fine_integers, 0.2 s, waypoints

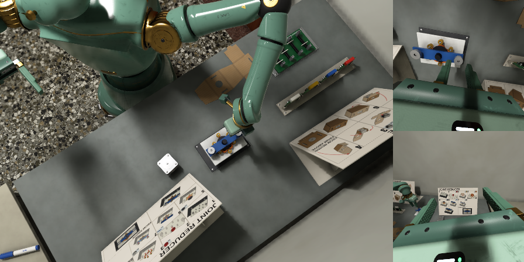R 440 -32 520, 60 78 -14, 79 -57 22, 110. L 307 515 146, 1 1 -100, -65 76 0, 35. Base. Camera 588 420 1241, -22 -4 -98, -18 98 0
43996,-3164,51956,-17605,-11259,-16986,11000,30727,51523,14558,-10851,29313,148,3453,0,0,0

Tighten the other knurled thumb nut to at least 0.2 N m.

43970,-3190,51988,-17596,-11259,-16996,11000,29402,49710,22006,-14037,26720,836,5053,-56,23,-1
